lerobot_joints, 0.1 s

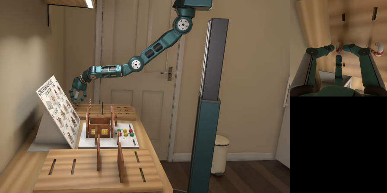R joints -6 40 42 -40 -33 -134, 706 10 78, 28 -12 -95, -92 26 -30, 28, tips 0 -22 153, 19 11 152, -19 11 152. Torso joints 816. Base. Camera 64 1557 513, 12 -97 -22, -99 -14 7
{"j1.pos": -6.5, "j2.pos": 39.9, "j3.pos": 41.5, "j4.pos": -40.3, "j5.pos": -32.8, "j6.pos": -133.6, "grip.pos": 19, "thumb_x.pos": 0.0, "thumb_y.pos": -22.3, "thumb_z.pos": 152.9, "index_x.pos": 19.1, "index_y.pos": 11.1, "index_z.pos": 152.5, "middle_x.pos": -18.9, "middle_y.pos": 10.9, "middle_z.pos": 152.4, "t1.pos": 815.6, "forward.pos": 0.0, "left.pos": 0.0, "turn_left.pos": 0.0}

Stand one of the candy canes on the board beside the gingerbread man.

{"j1.pos": -6.6, "j2.pos": 41.4, "j3.pos": 35.2, "j4.pos": -45.9, "j5.pos": -29.3, "j6.pos": -127.0, "grip.pos": 19, "thumb_x.pos": 0.0, "thumb_y.pos": -22.8, "thumb_z.pos": 153.0, "index_x.pos": 18.3, "index_y.pos": 10.6, "index_z.pos": 152.0, "middle_x.pos": -18.1, "middle_y.pos": 10.5, "middle_z.pos": 151.9, "t1.pos": 815.6, "forward.pos": 0.0, "left.pos": 0.0, "turn_left.pos": 0.0}
